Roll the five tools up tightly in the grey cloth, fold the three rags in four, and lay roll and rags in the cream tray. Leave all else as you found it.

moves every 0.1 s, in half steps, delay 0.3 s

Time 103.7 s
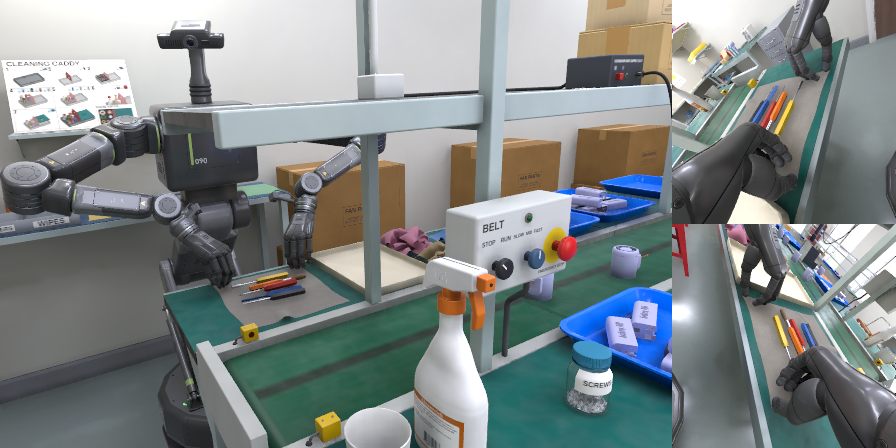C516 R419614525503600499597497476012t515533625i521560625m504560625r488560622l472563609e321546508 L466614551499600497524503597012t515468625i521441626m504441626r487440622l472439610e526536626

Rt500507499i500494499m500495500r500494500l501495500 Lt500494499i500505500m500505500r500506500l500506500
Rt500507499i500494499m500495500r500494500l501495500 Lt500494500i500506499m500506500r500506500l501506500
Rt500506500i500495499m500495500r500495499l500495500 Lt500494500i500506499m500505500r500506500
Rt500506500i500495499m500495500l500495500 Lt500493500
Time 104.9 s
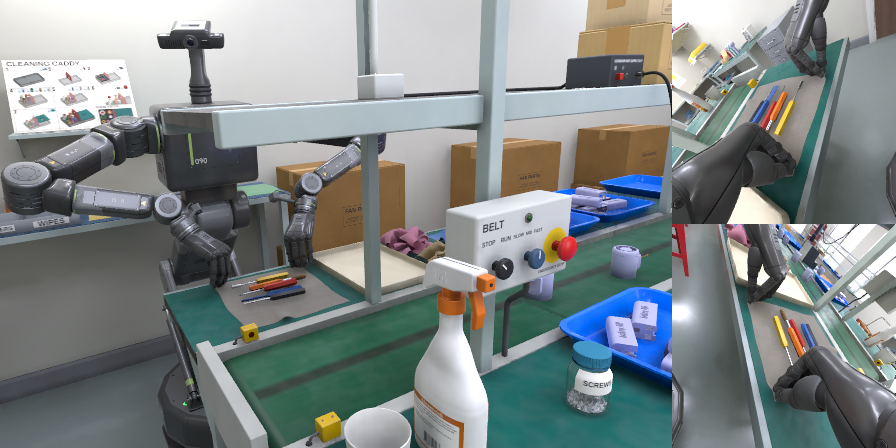C516 R419614524503600499597496476000t514545625i523550626m504548626r487547621l472549609e321546508 L466614551499600497524503597000t515452624i523450625m505454625r487453622l473451610e526536625

Li497519491
R503500499 L498500499
L499500497
hold
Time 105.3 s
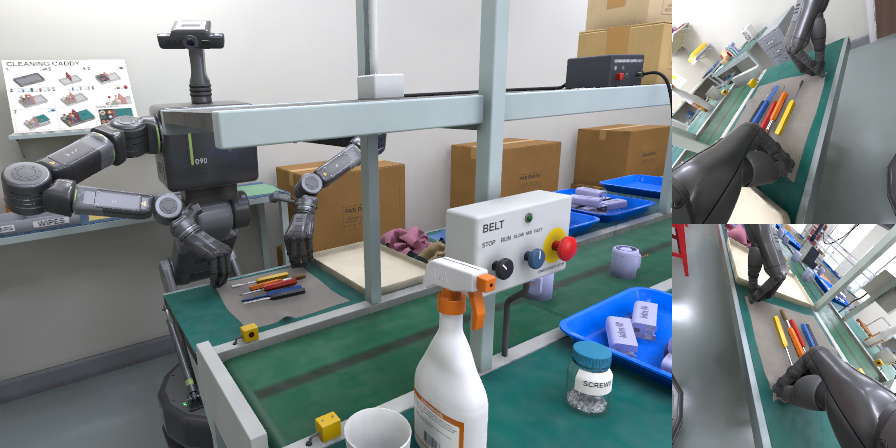C516 R420614524504600499597496476000t513547624i523549625m504547625r487547621l472549609e321546508 L466614551500600497524503597000t515453624i522449626m506454625r487453622l473451610e526537625

R503498499 L499500497
Re506494496 L499500497
L499500497
hold
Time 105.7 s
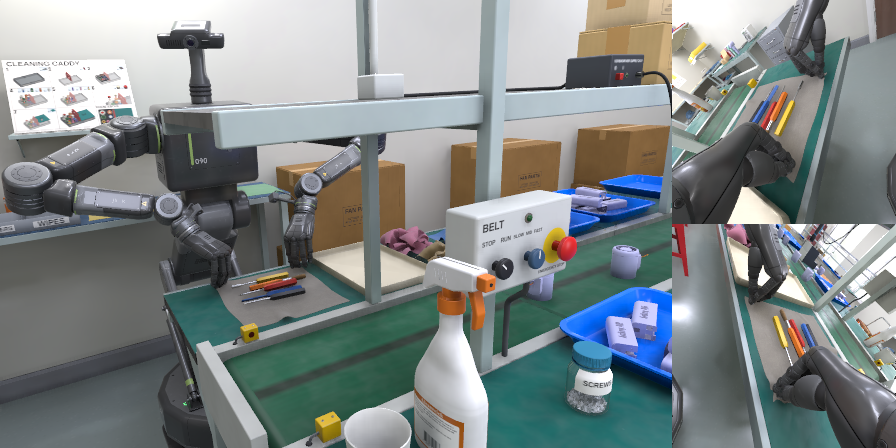C516 R420614524503600499597497476000t513547624i523549625m504547625r487547621l472549609e322546508 L466614550499600497524503597000t515452624i523450626m506454625r487453622l473451610e526537625

hold
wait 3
R502494501 L500494500
R503488499 L500486500
R505482498 L500482500
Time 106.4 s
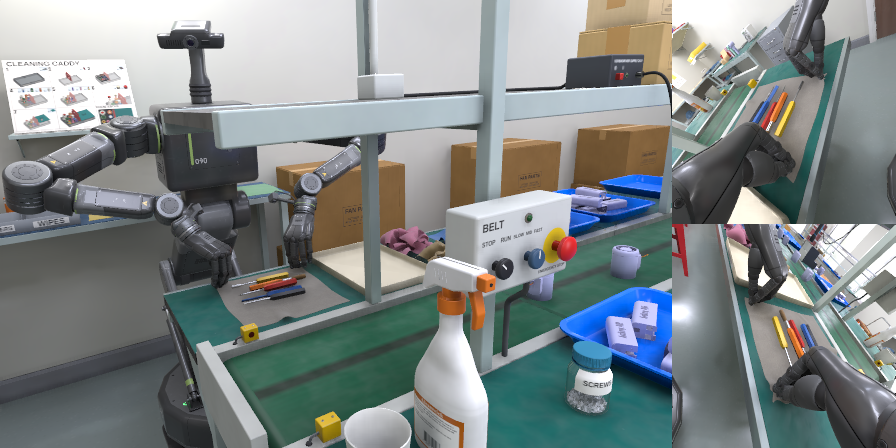C516 R420614524504600499597496476000t513547624i523549625m504547625r487547621l472549609e322545507 L466614550499600497524503597000t515452624i523450626m506454625r487453622l473451610e526537625

R503482499 L499482502
R502488501 L499488502
Lt500502500i498503499m498498500r500498500l500499500
Lt500505500i498500500m498496500r500496500l500496500
